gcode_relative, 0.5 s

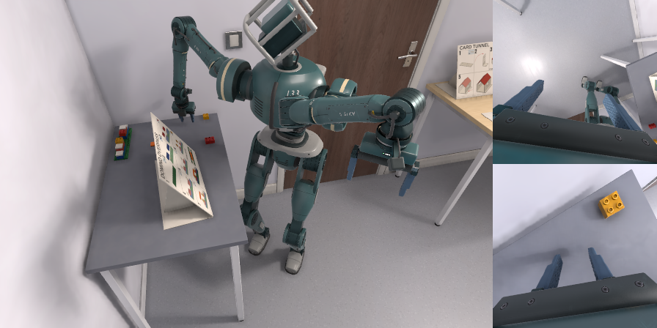R -41 -576 40, -27 -13 -96, -38 92 -2, 48. L 424 391 419, 0 0 -100, 0 -100 0, 110. Base. Camera 1013 365 947, -65 -36 -67, -46 89 -3

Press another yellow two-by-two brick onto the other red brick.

T1 G91 G1 X-83.8 Y40.7 Z8.8 A-0.1 B1.1 C13.5 S48.5
